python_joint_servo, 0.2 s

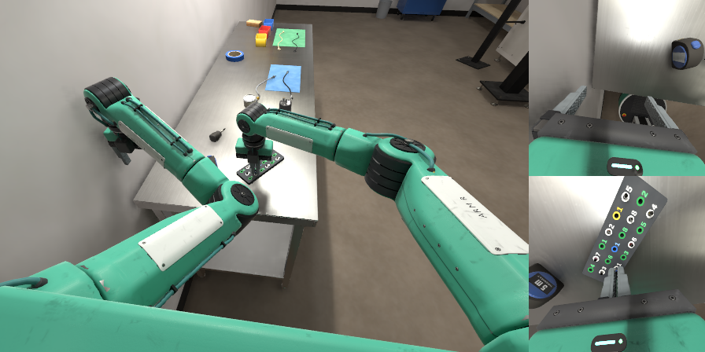R joints 75 -3 -90 57 77 -83 62, 651 106 885, -1 -1 -100, 0 -100 1, 4. L joints 56 -22 54 103 -61 -115 -64, 556 415 985, 0 0 -100, 0 -100 0, 110. Torso joints 687. Camera 134 11 1474, 64 8 -76, 12 -99 0
right.servo_j([1.317, -0.059, -1.577, 1.001, 1.351, -1.449, 1.075])
right.gripper.move(0.004)
left.servo_j([0.974, -0.380, 0.938, 1.801, -1.065, -2.015, -1.123])
left.gripper.move(0.110)
torso.move(0.687)

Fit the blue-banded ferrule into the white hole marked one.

right.servo_j([1.315, -0.058, -1.578, 0.999, 1.349, -1.447, 1.073])
right.gripper.move(0.000)
